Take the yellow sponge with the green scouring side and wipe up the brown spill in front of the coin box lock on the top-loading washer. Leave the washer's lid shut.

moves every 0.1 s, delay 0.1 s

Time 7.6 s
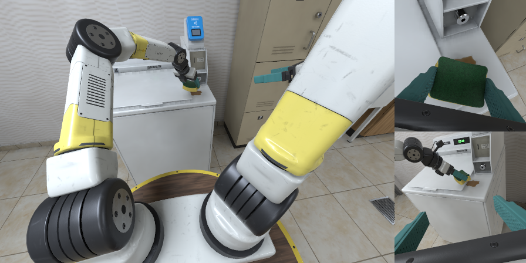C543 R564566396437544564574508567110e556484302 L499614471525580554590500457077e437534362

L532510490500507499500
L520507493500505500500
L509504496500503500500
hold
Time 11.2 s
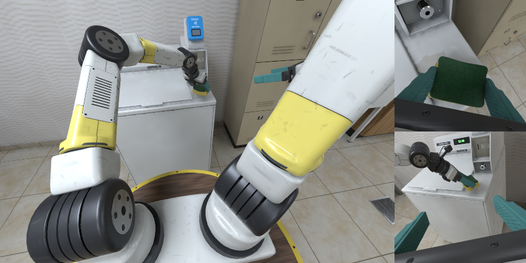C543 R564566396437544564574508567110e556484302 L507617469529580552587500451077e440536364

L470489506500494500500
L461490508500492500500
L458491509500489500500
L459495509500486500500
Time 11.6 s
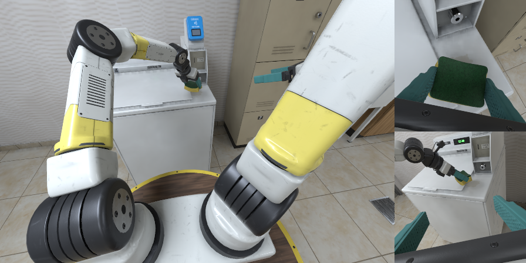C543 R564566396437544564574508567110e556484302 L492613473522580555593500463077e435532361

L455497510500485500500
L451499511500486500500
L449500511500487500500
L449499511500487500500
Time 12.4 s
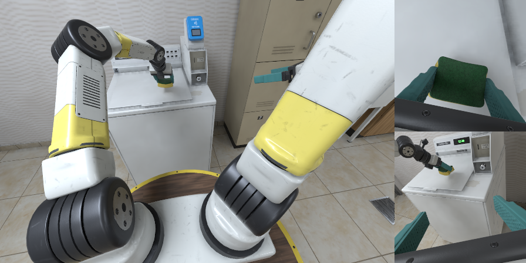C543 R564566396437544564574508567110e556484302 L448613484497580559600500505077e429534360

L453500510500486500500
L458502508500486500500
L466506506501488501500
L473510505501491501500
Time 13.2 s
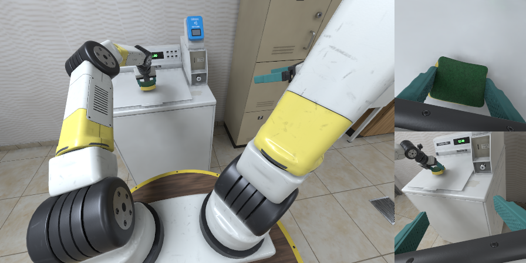C543 R564566396437544564574508567110e556484302 L422623489478581555593500537077e430547366

L496508499
L499502498500499500500
hold
hold
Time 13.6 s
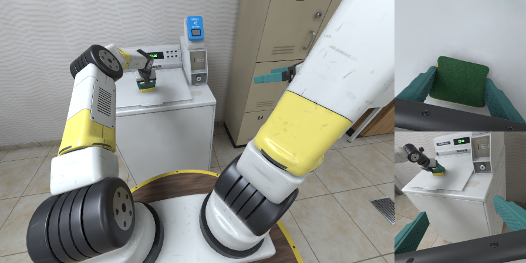C543 R564566396437544564574508567110e556484302 L421625490477580555592500539077e430548367

L499500499500500500533
hold
hold
hold
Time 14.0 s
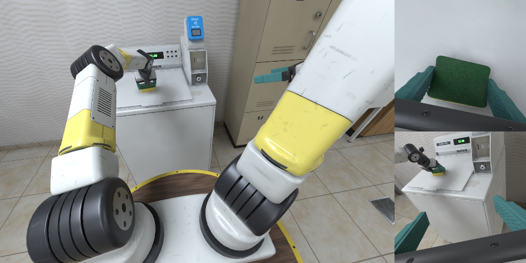C543 R564566396437544564574508567110e556484302 L421626490477580555592500539094e430548367

hold
hold
L500497498
L502490494
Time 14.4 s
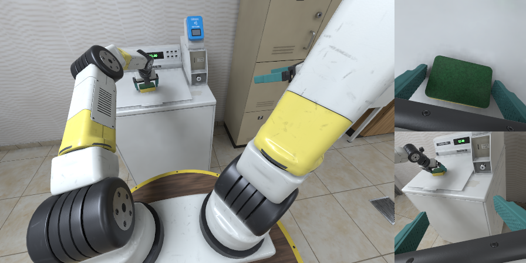C543 R564566396437544564574508567110e556484302 L421626489477580555592500539110e430548367

L504482489
L507471482
L509463475e500460481
L512461468501500500500e502453475
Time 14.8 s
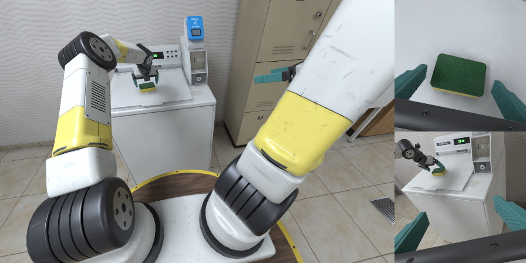C543 R564566396437544564574508567110e556484302 L424616484477580555592500539110e429539363

L515464464502500500500e504452471
L515467462502500501500
L514471464502500501500
L511478472
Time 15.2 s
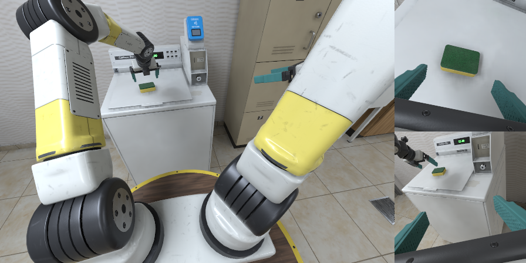C543 R564566396437544564574508567110e556484302 L431599467476577559592500539110e432513346

L507486481500500500500
L503494490
hold
hold
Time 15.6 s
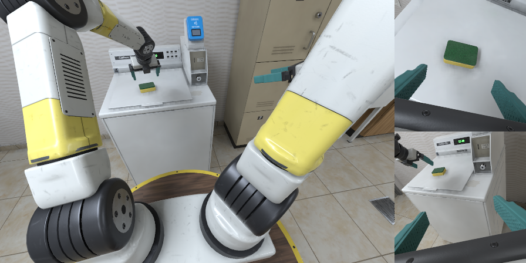C543 R564566396437544564574508567110e556484302 L433596462476577559592500539110e433508342

L499499499
hold
hold
hold
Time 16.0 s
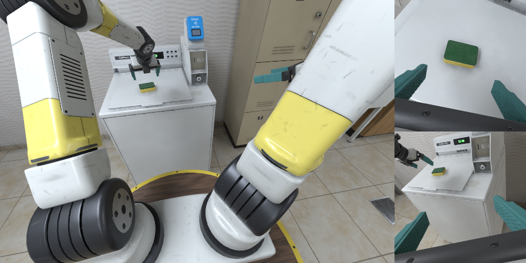C543 R564566396437544564574508567110e556484302 L433595462476577559592500539110e433508342

hold
hold
hold
hold
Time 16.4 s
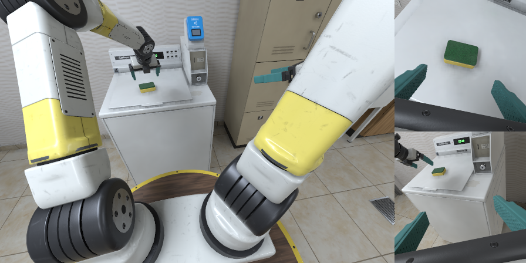C543 R564566396437544564574508567110e556484302 L433595462476577559592500539110e433508342

hold
hold
hold
hold
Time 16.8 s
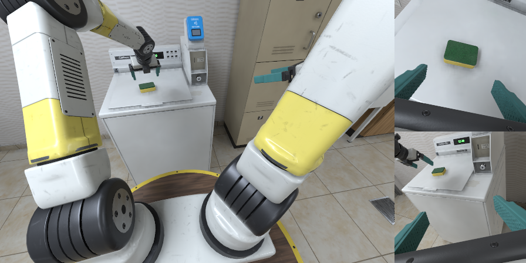C543 R564566396437544564574508567110e556484302 L433596462476577559592500539110e433508342

hold
hold
hold
hold
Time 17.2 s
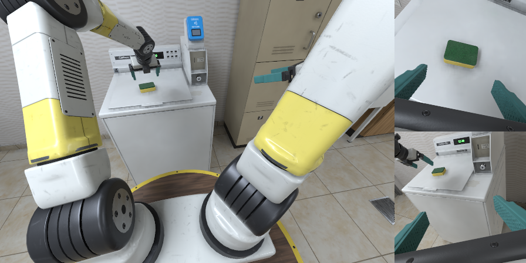C543 R564566396437544564574508567110e556484302 L433596462476577559592500539110e433508342

done
